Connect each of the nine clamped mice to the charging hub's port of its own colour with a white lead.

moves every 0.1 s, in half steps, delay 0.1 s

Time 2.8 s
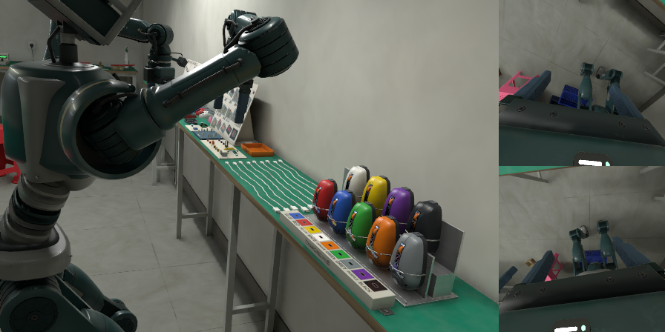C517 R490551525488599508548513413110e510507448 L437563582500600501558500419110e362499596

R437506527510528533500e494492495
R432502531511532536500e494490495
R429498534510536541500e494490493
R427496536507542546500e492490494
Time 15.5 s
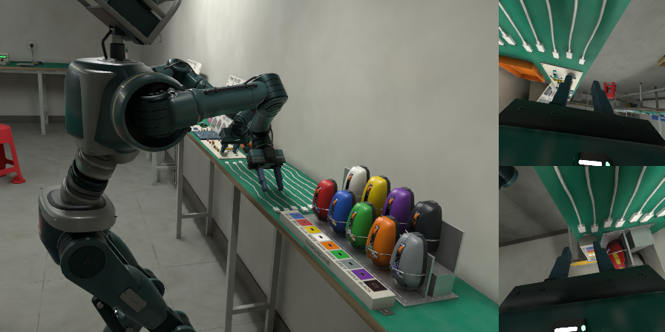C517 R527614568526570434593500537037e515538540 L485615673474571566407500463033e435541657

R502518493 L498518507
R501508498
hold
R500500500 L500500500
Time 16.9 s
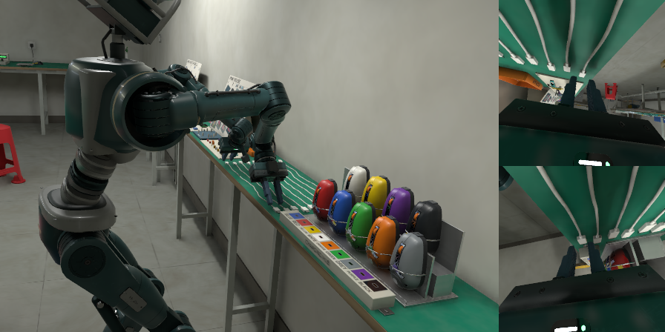C517 R529623562525571434593500536023e517542537 L484624678474570566407500464021e436545657

R503514497 L499514502
R503512497 L499512502
R501510498 L501510502
R499508498 L501506502
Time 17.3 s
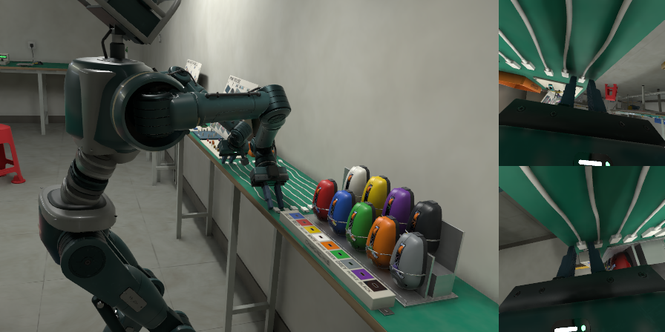C517 R530626562525571434593500536023e518544537 L483628679475571566407501464021e436547658

hold
hold
R499506498501500502477 L501506502500500500479
hold
hold
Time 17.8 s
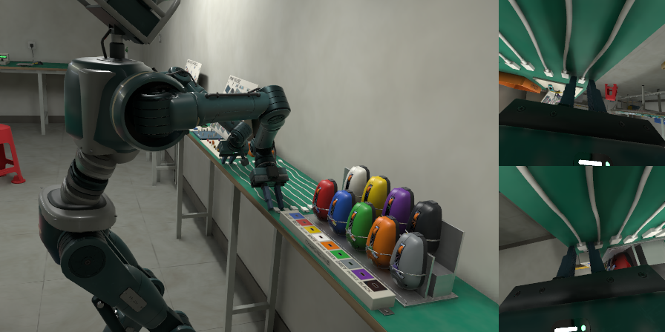C517 R530626562526571434593499536023e518545537 L483628679475570566407501464021e436548657

hold
hold
hold
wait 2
R496498499 L502498499
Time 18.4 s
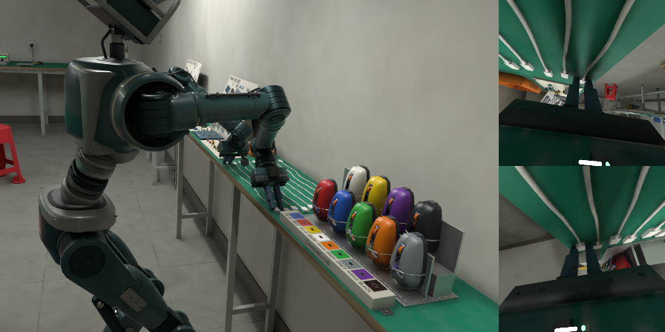C517 R530626562526571434593499536015e518545537 L483628679474570566407500464011e436548657

R494490500501502502500 L501490498499500498500
R495474504504502501500 L500472494499498496500
R495458504506502500500 L498456488498496494500
R492448502512504498500e506450477 L500446479500492492500
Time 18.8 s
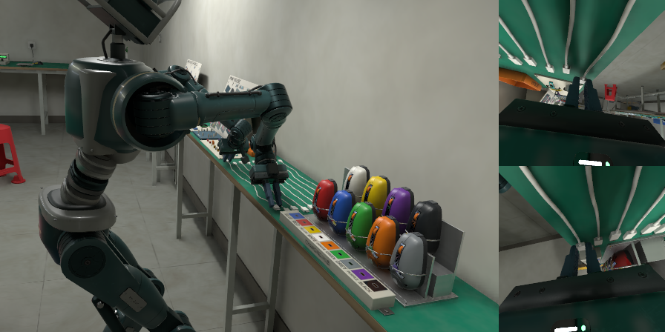C517 R529623562525572436594499535015e518543536 L483624678475571566407502463011e435546658

R491442498516508499500 L502440470498488488500
R489440493523512499500 L503436460499482482500e492460500
R490442488529512498500 L505434453498478478500
R491444484533514499500 L507436446499474475500
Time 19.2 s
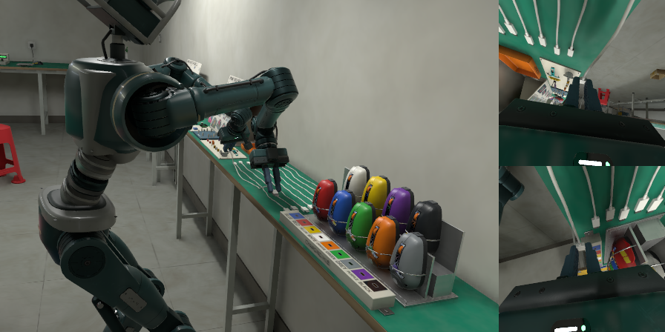C517 R528612562522579443595495530015e520532528 L484613673477574563411510456011e432539659

R491442484535516498500 L508436443498472471500
R491442484535516498500 L508436441498474471500
R491442484535514498500 L508434441498474471500
R493442483535514498500e497466407 L506436442498474473500e501462489
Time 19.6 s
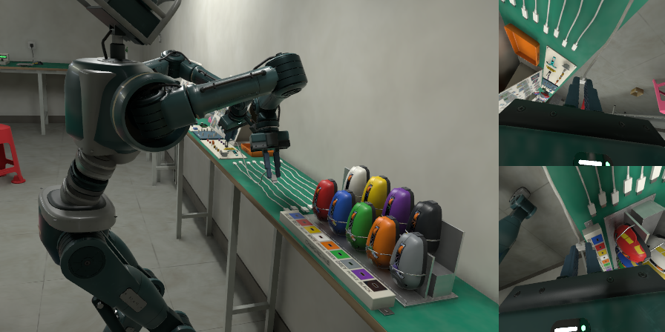C517 R525599558519592465598486517015e523523511 L486598660481579558426528439011e431533659

R493444483535516498500e492472409 L508438443498474473500e503448482
R494444485537516497500e489482407 L510440443498474471500e504450480
R498450486535514500500e488494410 L514444444498472471500e505462482
R503456489535514500500 L518450447496472472500e509458474
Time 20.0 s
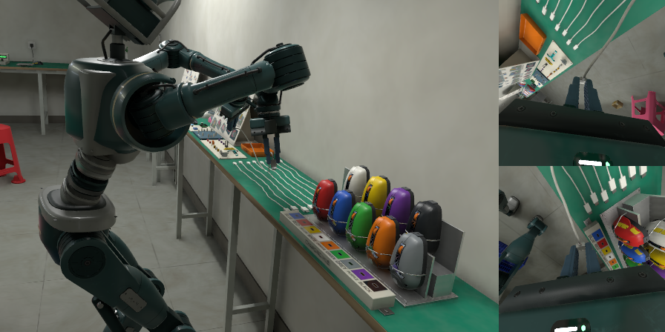C517 R524587555518598488598482502015e522517491 L488585648488583555446541426011e431524656

R505462488535516498500 L522456448496474472500e510458472
R507466489537516497500 L524460447498474471500e513466473
R510468491537514497500 L526464448498474471500
R512470490535514498500 L527466450498474471500
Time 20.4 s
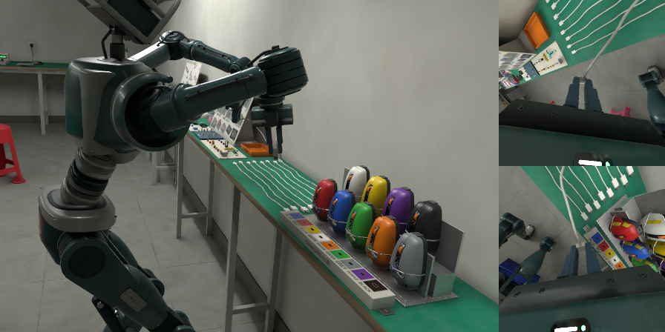C517 R525579552519598512598483487015e519519474 L493576637495586552470548417011e433516650

R512468490535514498500 L527466450498474471500
R510468491535516498500 L526464448498474471500
R510468491535516498500 L527466450498474471500
R510470493533512499500 L524470455499478475500
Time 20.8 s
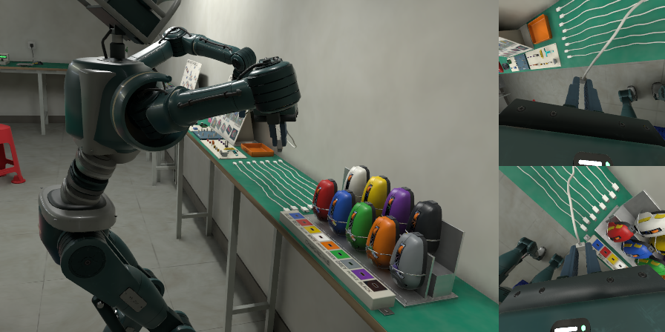C517 R527572550522591534595487473015e515525459 L498568626503586550497550414011e437513645

R508474493527510498500 L520474463498482480500
R507482494520508498500 L515480473499486484500
R505488496512506498500 L509488483499490490500e504488484
R502496499506502500500 L506496492500496494500
